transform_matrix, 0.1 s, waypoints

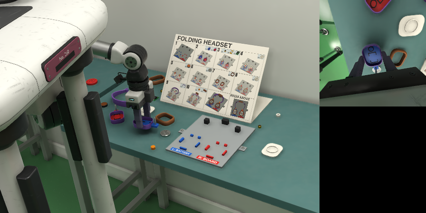R 539 -122 782, 0 0 -100, 99 -13 -1, 50. Base. Camera -642 -601 1546, 82 29 -49, 27 -96 -10
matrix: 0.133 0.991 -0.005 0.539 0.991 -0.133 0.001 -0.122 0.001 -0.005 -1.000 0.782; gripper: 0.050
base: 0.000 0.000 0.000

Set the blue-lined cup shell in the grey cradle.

matrix: -0.341 0.940 -0.004 0.514 0.940 0.341 -0.005 -0.181 -0.003 -0.005 -1.000 0.782; gripper: 0.045
